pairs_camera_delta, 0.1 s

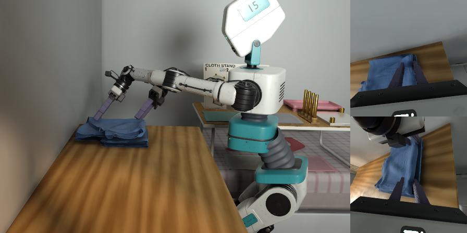R -173 10 1979, -54 71 -44, -10 47 88, 32. L -360 5 1957, -59 80 -8, -11 2 99, 31. Base. Camera 1288, 4 -98 -22

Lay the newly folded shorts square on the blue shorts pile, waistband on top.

R: position x=+0 y=-3 z=+3 rotation rx=+1.6 ry=+0.0 rz=+0.3 grip=+1 | L: position x=-1 y=-3 z=+3 rotation rx=+1.7 ry=+0.0 rz=+0.4 grip=+6 | base forward=+0 left=+0 turn_left=+0.0
